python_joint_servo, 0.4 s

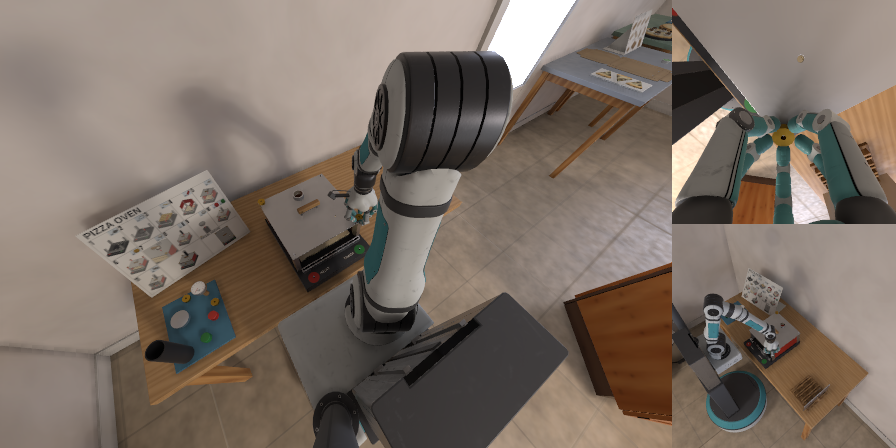R joints 31 6 136 0 38 54, 368 -181 179, 0 0 -100, 10 -99 0, 27, tips 0 -21 145, 20 -6 144, 13 18 145, -13 16 145, -20 -8 145. Torso joints 710. Base. Camera 1 148 845, 48 -30 -83, -53 -85 0
arm.servo_j([0.534, 0.105, 2.371, 0.001, 0.663, 0.936])
arm.gripper.move(0.027)
arm.move_thumb(0.000, -0.021, 0.145)
arm.move_index(0.020, -0.006, 0.144)
arm.move_middle(0.013, 0.018, 0.145)
arm.move_ring(-0.013, 0.016, 0.145)
arm.move_little(-0.020, -0.008, 0.145)
torso.move(0.710)
base.move(0.000, 0.000, 0.000)

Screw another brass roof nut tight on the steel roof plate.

arm.servo_j([0.530, 0.105, 2.371, -0.008, 0.661, 0.083])
arm.gripper.move(0.025)
arm.move_thumb(0.000, -0.020, 0.144)
arm.move_index(0.019, -0.006, 0.144)
arm.move_middle(0.012, 0.017, 0.145)
arm.move_ring(-0.011, 0.015, 0.144)
arm.move_little(-0.019, -0.007, 0.144)
